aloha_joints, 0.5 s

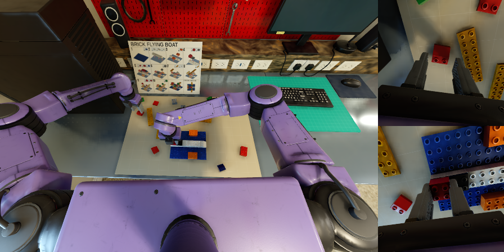R joints 82 5 74 100 52 91 74, 341 75 59, 0 -2 -100, -6 -100 2, 31. L joints 89 50 69 86 -66 -81 -139, 544 290 62, 0 0 -100, -32 -95 0, 43. Torso joints 838. Base. Head -1 63. Camera 110 -3 684, 45 -1 -89, -2 -100 0
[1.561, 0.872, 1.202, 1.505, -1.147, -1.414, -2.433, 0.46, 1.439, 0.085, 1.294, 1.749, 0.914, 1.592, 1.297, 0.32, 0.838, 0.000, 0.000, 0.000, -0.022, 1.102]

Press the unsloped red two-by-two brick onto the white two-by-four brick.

[1.563, 0.872, 1.203, 1.505, -1.145, -1.417, -2.433, 0.46, 1.435, 0.106, 1.302, 1.769, 0.916, 1.579, 1.301, 0.48, 0.838, 0.000, 0.000, 0.000, -0.022, 1.100]
